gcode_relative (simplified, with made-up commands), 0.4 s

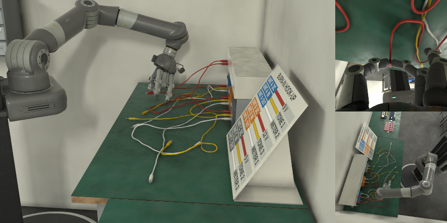R 580 98 37, -46 -6 -89, -7 -99 10, 3, tips 0 -16 159, 30 94 176, 0 10 161, -30 104 173. Base. Camera -120 -1391 560, 43 83 -35, 89 -46 0

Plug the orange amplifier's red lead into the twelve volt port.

G91 G1 X6.6 Y-3.0 Z25.0 A-4.7 B-0.3 C21.4 S0.0
M100 (middle) 0.0 -1.0 -0.8
M100 (ring) 0.0 1.1 -0.1
